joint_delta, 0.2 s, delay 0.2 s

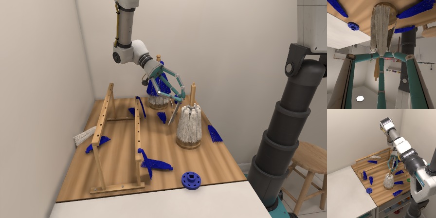R joints -23 101 -87 87 -139 -81 103, 12 -464 192, 49 70 -52, -65 69 31, 7, tips 0 -11 198, 9 6 198, -7 4 197. Torso joints 531. Base. Camera 683 -514 518, -87 -3 -49, -4 100 1

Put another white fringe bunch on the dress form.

R504478521486486475591493t500507498i491494496m508496497 B500500500
